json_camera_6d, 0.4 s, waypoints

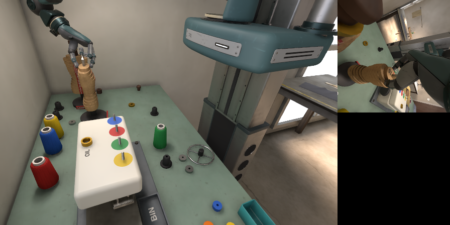R -329 -187 664, 9 99 9, 95 -11 28, 21, tips 15 21 124, 15 70 125, 6 45 64. Base. Camera 478, 7 -84 -54
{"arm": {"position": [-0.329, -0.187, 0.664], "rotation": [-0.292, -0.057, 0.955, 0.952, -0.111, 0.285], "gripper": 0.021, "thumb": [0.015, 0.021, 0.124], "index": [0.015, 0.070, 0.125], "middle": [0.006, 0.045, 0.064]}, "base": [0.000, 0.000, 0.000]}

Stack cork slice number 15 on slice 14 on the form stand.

{"arm": {"position": [-0.329, -0.187, 0.664], "rotation": [-0.294, -0.059, 0.954, 0.952, -0.112, 0.286], "gripper": 0.032, "thumb": [0.015, 0.013, 0.124], "index": [0.015, 0.079, 0.126], "middle": [0.006, 0.044, 0.068]}, "base": [0.000, 0.000, 0.000]}
